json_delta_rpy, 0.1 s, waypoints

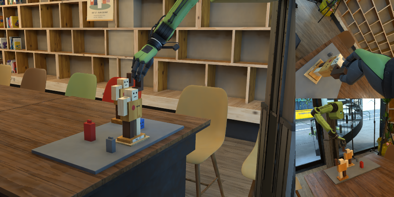R 363 -423 275, 31 -17 -93, 49 87 0, 15, tips 15 29 124, 24 59 125, 6 60 125, -10 43 56. Base. Camera 250 897 470, 6 -98 -21, -100 -6 0

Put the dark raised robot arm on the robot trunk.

{"arm": {"position": {"x": -0.5, "y": 0.7, "z": -12.9}, "rotation": {"roll": 0.4, "pitch": 0.3, "yaw": 0.0}, "grip": 0.01, "thumb": {"thumb_x": 1.2, "thumb_y": 13.2, "thumb_z": -3.8}, "index": {"index_x": -1.5, "index_y": -7.5, "index_z": -2.2}, "middle": {"middle_x": 0.3, "middle_y": -6.0, "middle_z": -3.2}, "ring": {"ring_x": 0.0, "ring_y": 0.0, "ring_z": -0.1}}}
